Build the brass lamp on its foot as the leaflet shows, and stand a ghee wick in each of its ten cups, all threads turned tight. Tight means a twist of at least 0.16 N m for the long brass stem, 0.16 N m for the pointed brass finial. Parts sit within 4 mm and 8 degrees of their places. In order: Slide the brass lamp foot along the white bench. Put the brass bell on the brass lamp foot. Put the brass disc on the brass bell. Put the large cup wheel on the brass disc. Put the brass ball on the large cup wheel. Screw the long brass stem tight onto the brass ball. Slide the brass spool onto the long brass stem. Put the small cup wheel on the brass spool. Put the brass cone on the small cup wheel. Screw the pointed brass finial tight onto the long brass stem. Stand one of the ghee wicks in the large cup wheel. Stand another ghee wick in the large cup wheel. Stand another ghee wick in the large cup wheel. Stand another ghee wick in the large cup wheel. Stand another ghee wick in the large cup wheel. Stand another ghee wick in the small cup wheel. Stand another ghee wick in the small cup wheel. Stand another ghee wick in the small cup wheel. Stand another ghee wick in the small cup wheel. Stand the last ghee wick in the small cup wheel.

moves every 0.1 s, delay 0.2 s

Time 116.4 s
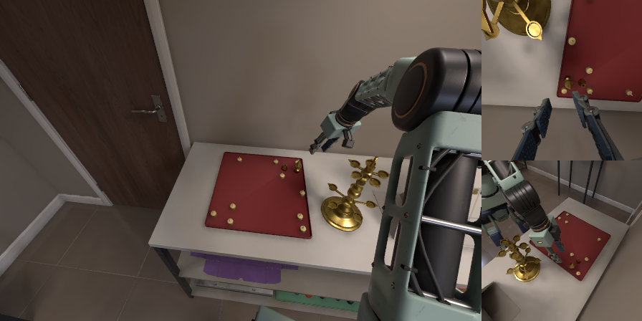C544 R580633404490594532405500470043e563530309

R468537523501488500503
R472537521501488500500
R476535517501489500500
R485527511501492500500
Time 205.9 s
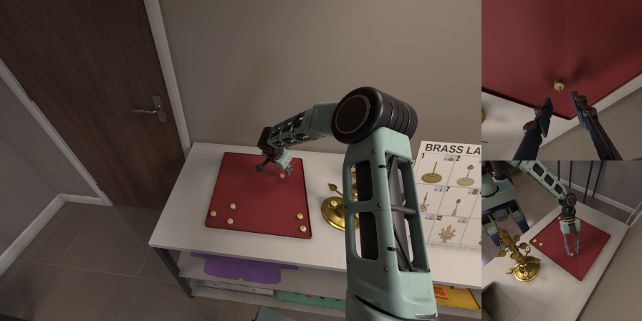C544 R554664407535586536428501569039e556546322

R500512500
R499507500
hold
R500501500
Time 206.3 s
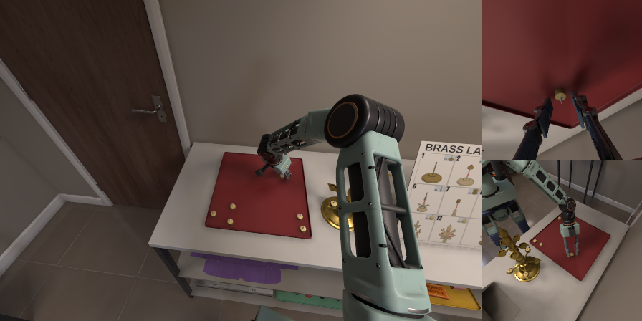C544 R554670407535586536428501569039e555550324

R500500500500499501481
hold
R500500500500500500500
R500500500
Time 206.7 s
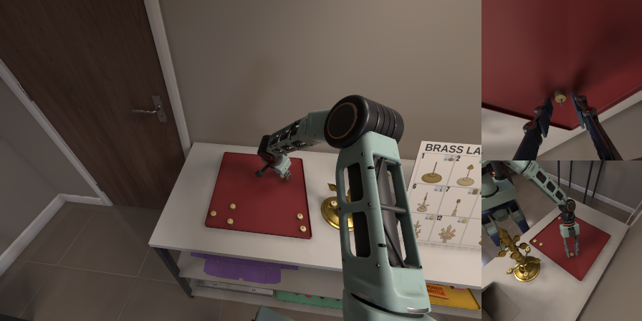C544 R554670407534587537427500568028e556549324

hold
hold
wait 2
R500493500e504497497
R501485499500501500500e505492495
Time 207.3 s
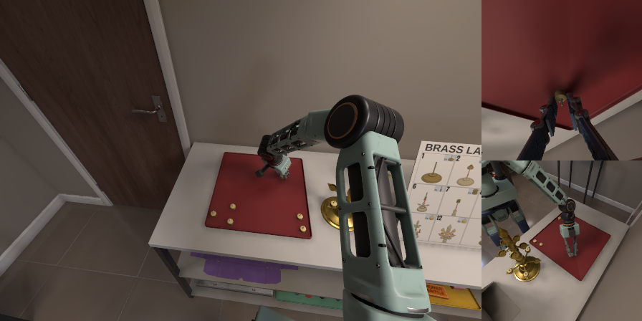C544 R554670407535586536427500569021e556549324

R505479497500504500500e504488493
R511476494500509500500
R520474489500513500500
R529471484500516500500
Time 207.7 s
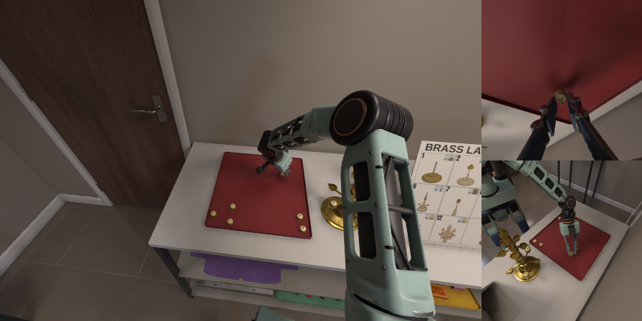C544 R556661405537586534432500573021e557545321

R534473480500518500500
R536475479500518500500
R537478478499518500500e513486487
R539480476499518500500e514488487
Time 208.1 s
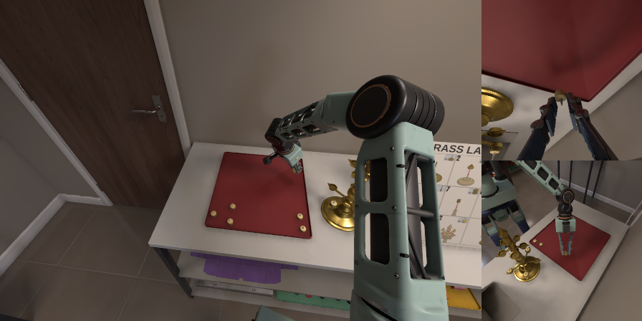C544 R569650397544586525452499588021e560536315

R537484474499518500500e512488487
R536489471500518499500e510489488
R533496469500517499500
R528502470499515500500
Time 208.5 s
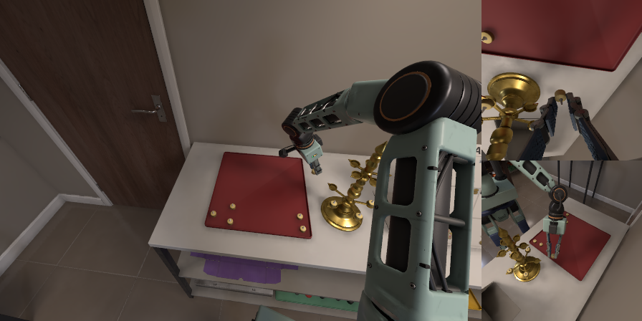C544 R584643387548587513475499597021e566530309

R519504477499511500500
R510504487500507500500
R504503493
R502502496499502499500
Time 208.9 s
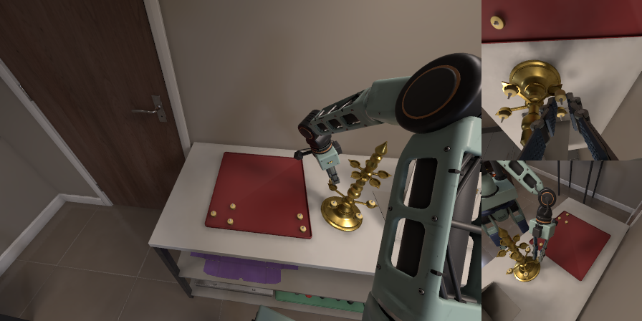C544 R594643376550587503494500600021e568528306

hold
R500501500500500500500
hold
hold
